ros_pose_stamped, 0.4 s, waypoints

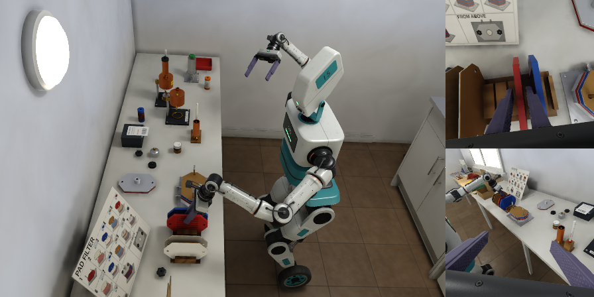R 228 -407 390, 55 67 -50, 62 -73 -28, 128. L 654 289 110, 40 -5 -91, -12 -99 0, 26. Base. Camera 755 1380 1553, -15 -72 -68, -99 14 7
right_pose: {position: {x: 0.2282, y: -0.4070, z: 0.3899}, orientation: {x: -0.833, y: -0.233, z: -0.413, w: 0.286}}
right_gripper: {position: 0.1280}
left_pose: {position: {x: 0.6542, y: 0.2893, z: 0.1099}, orientation: {x: 0.976, y: -0.057, z: 0.208, w: 0.012}}
left_gripper: {position: 0.0260}
base: {forward: 0.0000, left: 0.0000, turn_left: 0.000}

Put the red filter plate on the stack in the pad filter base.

right_pose: {position: {x: 0.2280, y: -0.4069, z: 0.3899}, orientation: {x: -0.833, y: -0.233, z: -0.413, w: 0.286}}
left_pose: {position: {x: 0.6549, y: 0.2888, z: 0.1093}, orientation: {x: 0.976, y: -0.057, z: 0.210, w: 0.012}}
left_gripper: {position: 0.0000}
base: {forward: -0.0001, left: 0.0000, turn_left: 0.000}
